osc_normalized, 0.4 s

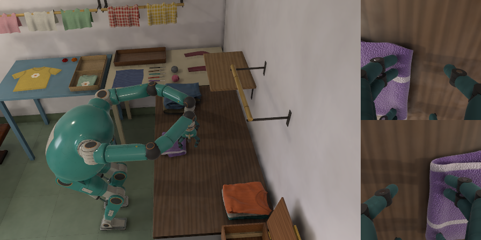R 624 -70 820, -5 -1 -100, -100 -1 5, 70, tips 0 -44 145, 12 43 147, -12 43 147. L 634 57 823, -5 -1 -100, 100 1 -5, 71, tips 0 44 146, 12 -43 147, -12 -43 147. Base. Camera 565 -1330 2170, 1 74 -67, 100 -6 -5

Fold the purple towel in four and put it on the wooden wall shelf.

[0.009, 0.000, 0.003, -0.002, 0.072, -0.001, -0.11, 0.000, 0.000, 0.000, 0.000, 0.000, 0.000, 0.000, 0.000, 0.000, 0.022, 0.002, 0.000, -0.002, 0.069, 0.000, -0.12, 0.000, 0.000, 0.000, 0.000, 0.000, 0.000, 0.000, 0.000, 0.000, 0.000, 0.000, 0.000]
